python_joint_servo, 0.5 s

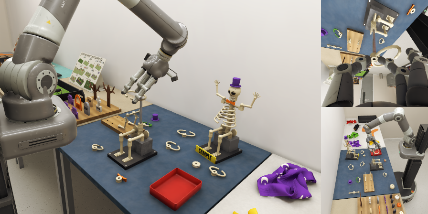R joints -35 30 -45 107 14 96 94, 499 105 317, -28 41 -87, -87 -48 5, 18, tips 0 -22 175, 30 94 177, 0 19 177, -30 94 176. Torso joints 835. Base. Camera -13 -755 636, 54 76 -37, 82 -56 5
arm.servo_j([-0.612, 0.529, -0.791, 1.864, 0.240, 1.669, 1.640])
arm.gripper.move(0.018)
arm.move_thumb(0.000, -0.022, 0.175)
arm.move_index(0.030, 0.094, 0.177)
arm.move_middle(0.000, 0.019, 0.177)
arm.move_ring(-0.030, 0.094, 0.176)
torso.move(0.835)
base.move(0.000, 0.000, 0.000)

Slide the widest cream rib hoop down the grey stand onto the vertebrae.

arm.servo_j([-0.590, 0.601, -0.765, 1.888, 0.326, 1.595, 1.607])
arm.gripper.move(0.003)
arm.move_thumb(0.000, -0.008, 0.170)
arm.move_middle(0.000, -0.002, 0.169)
arm.move_ring(-0.030, 0.094, 0.177)
